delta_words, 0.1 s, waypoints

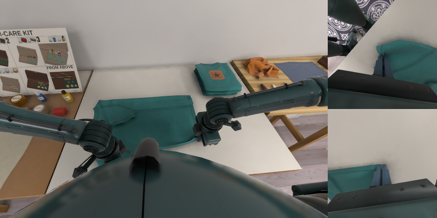R 148 506 250, -2 100 10, 14 10 -98, 3. L -162 505 150, 0 100 -1, -62 0 79, 3. Base. Head -6 52. Camera 1300, 0 78 62, 100 0 0

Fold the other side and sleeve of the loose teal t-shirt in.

R right 1 up 10 away 2 tipnear 3 open 2 L up 26 away 5 tipnear 4 cw 1 tipleft 5 close 2 B501500500 E503498
